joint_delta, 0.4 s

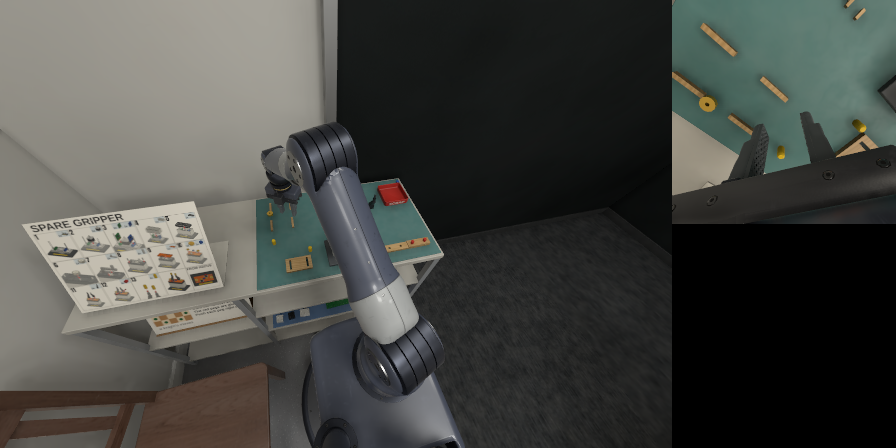R joints -19 53 64 0 63 49, 590 192 108, -1 -1 -100, -51 -86 1, 38. Torso joints 514. Base. Head -13 52. Camera 15 152 732, 60 -15 -79, -23 -97 1

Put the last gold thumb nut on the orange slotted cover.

R467676209504611199500 B500500500
